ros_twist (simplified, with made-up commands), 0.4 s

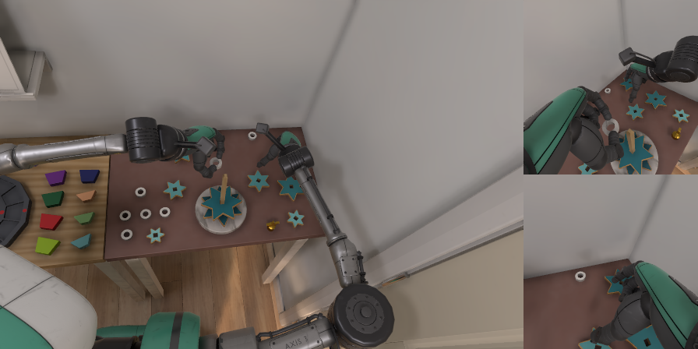R 615 -409 903, 22 35 -91, 84 -55 -1, 59, tips 15 -3 125, 15 97 125, 6 43 74, -10 40 66, -22 39 60. L 487 -259 1031, -15 -39 -91, -94 33 1, 10, tips 18 -28 107, 19 -63 108, 6 -45 63, -10 -43 56, -22 -41 51. Base. Camera 103 -249 1667, 49 -15 -86, -3 -99 15

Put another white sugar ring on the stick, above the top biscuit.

right_twist: {linear: {x: 0.065, y: -0.062, z: -0.044}, angular: {x: -0.01, y: 0.01, z: -1.06}}
right_gripper: {position: 0.059}
right_thumb: {thumb_x: 0.000, thumb_y: 0.000, thumb_z: 0.000}
right_index: {index_x: 0.000, index_y: 0.000, index_z: 0.000}
right_middle: {middle_x: 0.000, middle_y: 0.000, middle_z: 0.000}
right_ring: {ring_x: 0.000, ring_y: 0.000, ring_z: 0.000}
right_little: {little_x: 0.000, little_y: 0.000, little_z: 0.000}
left_twist: {linear: {x: 0.000, y: 0.000, z: 0.000}, angular: {x: 0.00, y: 0.00, z: 0.00}}
left_gripper: {position: 0.000}
left_thumb: {thumb_x: 0.000, thumb_y: 0.000, thumb_z: 0.000}
left_index: {index_x: 0.000, index_y: 0.000, index_z: 0.000}
left_middle: {middle_x: 0.000, middle_y: 0.000, middle_z: 0.000}
left_ring: {ring_x: 0.000, ring_y: 0.000, ring_z: 0.000}
left_little: {little_x: 0.000, little_y: 0.000, little_z: 0.000}
cmd_vel: {linear: {x: 0.000, y: 0.000}, angular: {z: 0.000}}
